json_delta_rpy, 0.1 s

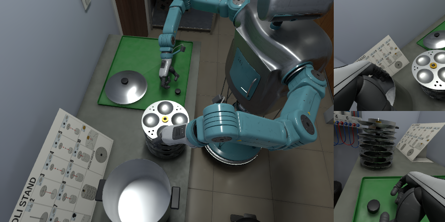R 448 -134 50, -28 47 -84, 86 50 0, 27, tips 16 18 106, 16 76 108, 7 44 74. L 603 300 368, -14 -3 -99, -88 45 11, 96, tips 15 12 123, 21 -106 124, 4 -106 125. Base. Camera 717 536 989, -17 -49 -86, -93 36 -2

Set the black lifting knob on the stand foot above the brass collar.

{"right": {"position": {"x": -4.5, "y": 9.0, "z": -8.4}}}
